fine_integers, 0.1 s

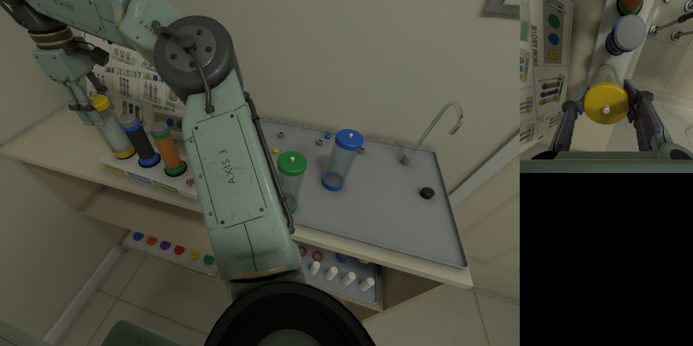R 554 532 1021, 1 0 -100, -97 -24 -1, 55. Base. Head 18 49. Camera 230 24 1326, 62 20 -75, 31 -95 0
55352,53190,102128,-24643,19375,-21,5490,0,0,0,3131,8548

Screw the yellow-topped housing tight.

55274,53177,102140,-24700,19419,55,6608,-19,-11,1,3123,8536
